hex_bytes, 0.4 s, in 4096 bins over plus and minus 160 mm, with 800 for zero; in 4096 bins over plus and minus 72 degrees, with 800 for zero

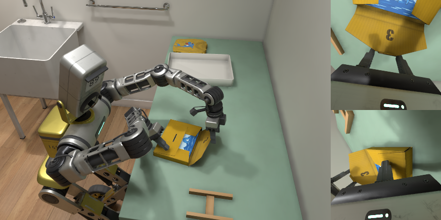R -4 937 809, 67 69 -26, -64 72 25, 0. L 209 862 811, 14 99 -6, 36 0 93, 60. Base. Camera 1777, -1 66 75, 100 1 0

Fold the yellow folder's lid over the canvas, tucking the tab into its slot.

800800800800800800FFFC2D7FD7CE800800800751800800800
